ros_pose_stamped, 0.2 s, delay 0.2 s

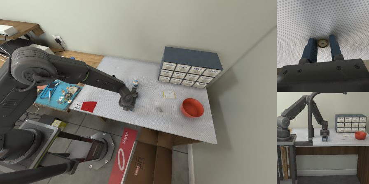R 322 -361 776, 0 0 -100, 0 -100 0, 31. Camera 88 -484 1373, 53 12 -84, 23 -97 0
pose: {position: {x: 0.3219, y: -0.3609, z: 0.7764}, orientation: {x: 1.000, y: 0.000, z: 0.000, w: 0.000}}
gripper: {position: 0.0314}

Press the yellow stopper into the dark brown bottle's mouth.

pose: {position: {x: 0.3213, y: -0.3604, z: 0.7821}, orientation: {x: 1.000, y: 0.000, z: 0.001, w: 0.000}}
gripper: {position: 0.0123}
